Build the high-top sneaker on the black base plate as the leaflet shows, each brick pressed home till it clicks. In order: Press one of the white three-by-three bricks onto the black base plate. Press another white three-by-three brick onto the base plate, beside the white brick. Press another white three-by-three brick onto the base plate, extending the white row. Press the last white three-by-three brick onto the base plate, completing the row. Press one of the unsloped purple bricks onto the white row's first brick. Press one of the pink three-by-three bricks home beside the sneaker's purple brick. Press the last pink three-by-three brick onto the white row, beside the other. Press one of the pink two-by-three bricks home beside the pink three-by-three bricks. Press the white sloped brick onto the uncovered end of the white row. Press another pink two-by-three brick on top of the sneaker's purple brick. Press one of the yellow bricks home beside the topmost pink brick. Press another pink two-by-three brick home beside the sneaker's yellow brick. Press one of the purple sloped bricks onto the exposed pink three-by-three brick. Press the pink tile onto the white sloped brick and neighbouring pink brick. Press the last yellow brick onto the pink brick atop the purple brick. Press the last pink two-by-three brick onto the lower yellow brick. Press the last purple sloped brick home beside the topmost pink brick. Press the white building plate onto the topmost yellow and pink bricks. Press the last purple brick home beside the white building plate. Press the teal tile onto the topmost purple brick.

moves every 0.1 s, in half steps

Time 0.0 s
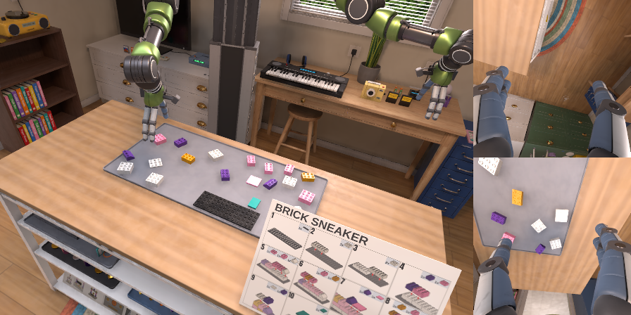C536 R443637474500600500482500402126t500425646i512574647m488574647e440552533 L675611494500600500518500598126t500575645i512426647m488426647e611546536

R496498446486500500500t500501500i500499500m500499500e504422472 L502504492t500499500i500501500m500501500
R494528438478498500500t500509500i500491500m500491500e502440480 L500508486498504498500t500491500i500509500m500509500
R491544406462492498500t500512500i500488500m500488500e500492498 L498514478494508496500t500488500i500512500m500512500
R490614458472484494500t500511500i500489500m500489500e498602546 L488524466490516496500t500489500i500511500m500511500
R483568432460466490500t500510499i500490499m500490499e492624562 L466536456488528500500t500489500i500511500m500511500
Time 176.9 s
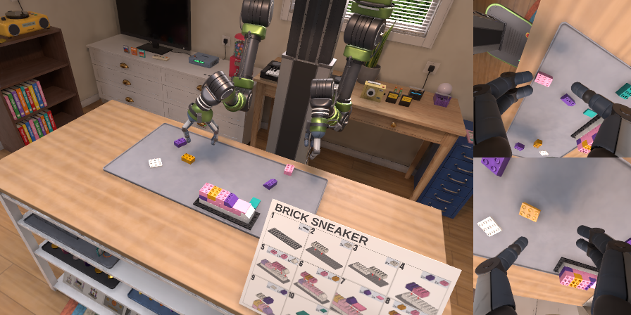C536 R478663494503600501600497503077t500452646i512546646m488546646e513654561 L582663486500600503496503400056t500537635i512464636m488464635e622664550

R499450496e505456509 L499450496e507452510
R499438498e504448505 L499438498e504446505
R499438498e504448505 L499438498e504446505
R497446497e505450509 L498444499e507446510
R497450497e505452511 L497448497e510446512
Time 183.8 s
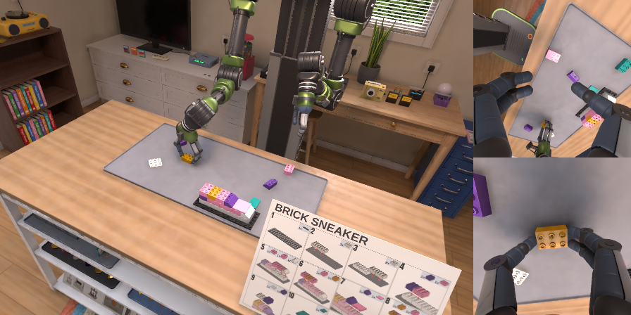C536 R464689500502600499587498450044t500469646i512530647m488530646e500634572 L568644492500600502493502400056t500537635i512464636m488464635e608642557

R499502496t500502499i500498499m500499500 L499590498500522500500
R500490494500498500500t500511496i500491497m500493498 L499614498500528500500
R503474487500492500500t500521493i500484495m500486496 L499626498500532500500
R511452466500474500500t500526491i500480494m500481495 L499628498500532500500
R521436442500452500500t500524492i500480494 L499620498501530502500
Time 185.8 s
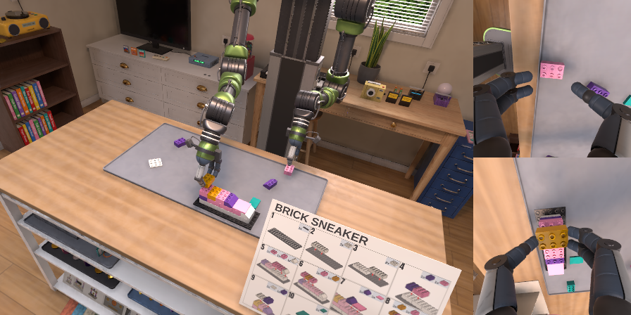C536 R488667444501600503545497589041t500471644i512530647m488530646e503614541 L568677492501600502463502407056t500537635i512464636m488464635e620640574

R498520494
R498514494
hold
hold
hold
R495512497501502498500
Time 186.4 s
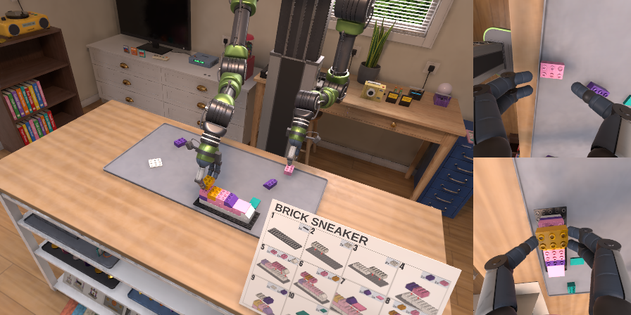C536 R488669444501600502545497589041t500471644i512530647m488530646e503614541 L568677492501600502463502407056t500537635i512464636m488464635e620640574

R493518498
R493520496501502498500
R495518495499502498500t500524492m500479494
R496516495
R498516494
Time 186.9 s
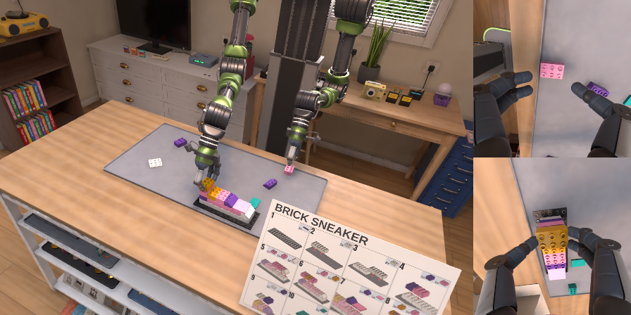C536 R487672444503600502546497589041t500471644i512530647m488530646e503614541 L568677492501600502463502407056t500537635i512464636m488464635e620640574

R498514494
R498514494
R499514496
R499516496
R496522495502500499500
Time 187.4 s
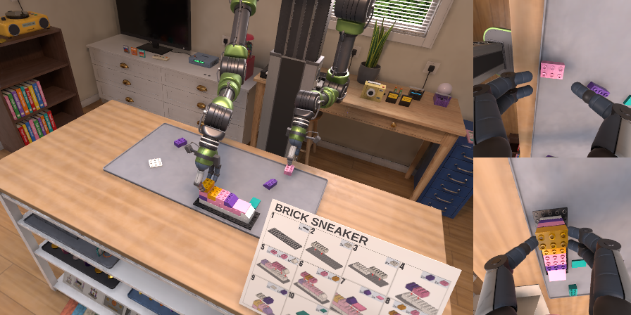C536 R488673444503600502546497589041t500471644i512530646m488530646e503614541 L568677492501600502463502407056t500537635i512464636m488464635e620640574

R494526493504500499500
R494532493
R496536495
R497536497500500500500
R497530497498500501500t500524492i500478494m500480495
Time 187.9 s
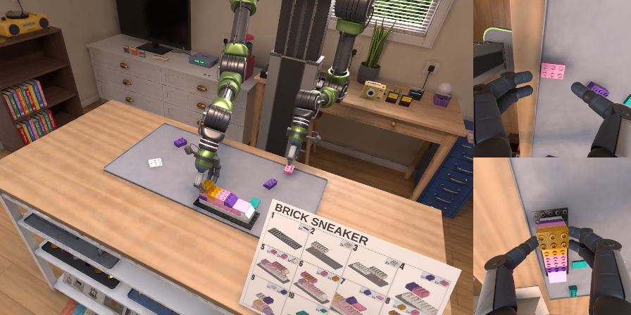C536 R487674444503600503546496589041t500472644i512530646m488530646e502612539 L568677492501600502463502407056t500537635i512464636m488464635e620640573

R498520499
R497508497
R497506497
hold
hold
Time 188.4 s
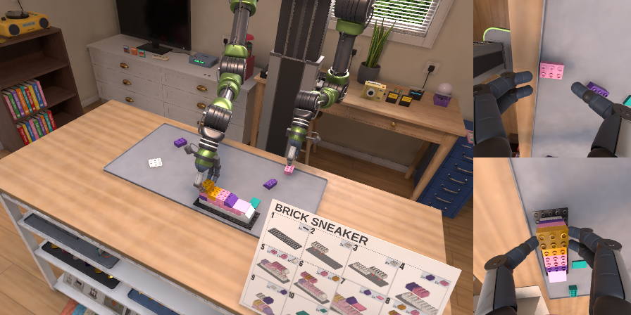C536 R487673444503600503546496589041t500472644i512530646m488530646e503614541 L568678491501600502463502407056t500537635i512464636m488464635e620640573

hold
Rt500512497i500489498m500490498 L501516502
R497506497t500501500i500500501m500500501 L501534504498502501500
Rt500499500i500502500m500502500 L502552506496502501500
R497502497500502500500t500498500i500503500m500503500 L499560504
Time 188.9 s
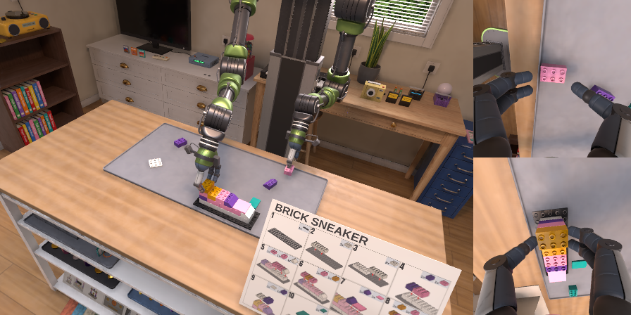C536 R487673444503600502546497589045t500469645i512532647m488532647e503614541 L568683492500600501463501407056t500537635i512464636m488464635e621640575

R500490500498510501500t500497500i500504500m500504500 L499562502
R501476504496522501500t500492500i500507500m500508500 L499558502
R508466512492544500500t500482500i500513500m500513500 L500546500
R510464520489562499500 L500532500
R512472521489564499500t500490501 L499518498
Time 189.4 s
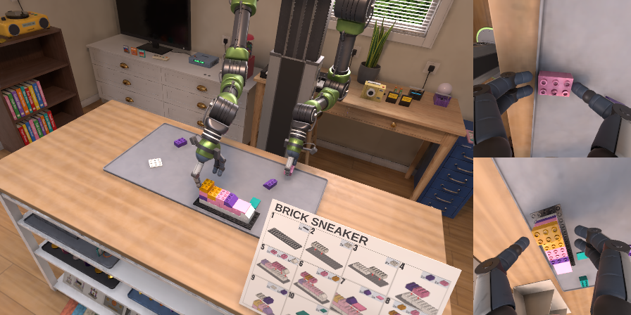C536 R488668447503600498563500577071t500455645i512543647m488543647e505617544 L568692493500600500463501407056t500537635i512464636m488464635e622639577

R509482516491554498500
R504494507496532499500i500502500
Rt500501500
R497504497500504500500
hold
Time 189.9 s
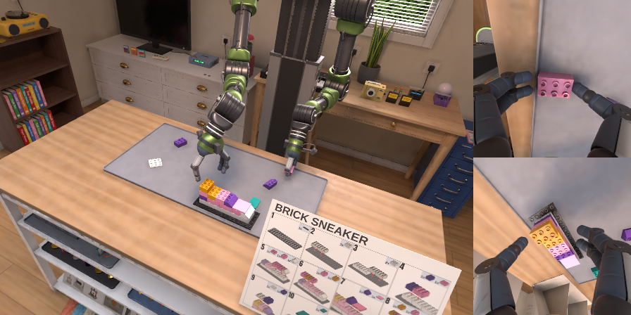C536 R490665449503600493580502560076t500453645i512546647m488546646e507619546 L568692493500600500463500407056t500537635i512464636m488464635e622639577

L498504499
hold
R499502498498506501500 Lt500492494i500508494m500509495
R502496499494516500500 Lt500488494i500512494m500512495
R506490507487536499500 Lt500489495i500511495m500511496
R509488518483560499500 Lt500500501i500498502m500498501
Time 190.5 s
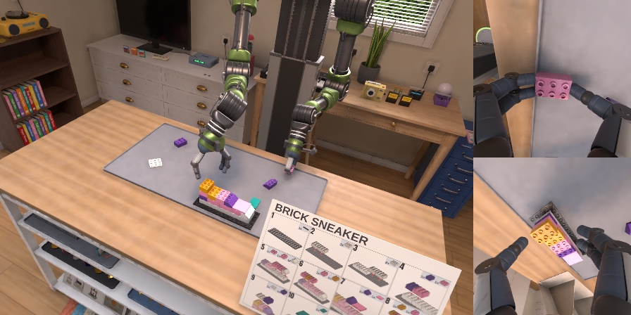C536 R490664450502599489585504553076t500453645i512546647m488546646e507620547 L568692493500600500463500407043t500531631i512471632m488471632e622639577

R516488527476584494500 Lt500493499i500502501m500503500
R519490532470600490500 Lt500486495i500508499m500509498
R519494532464608483500 Lt500483493i500511496m500511496
R519496532461610478500 Lt500485492i500511495m500512495
R519500530458608470500 Lt500483489i500513492m500514492
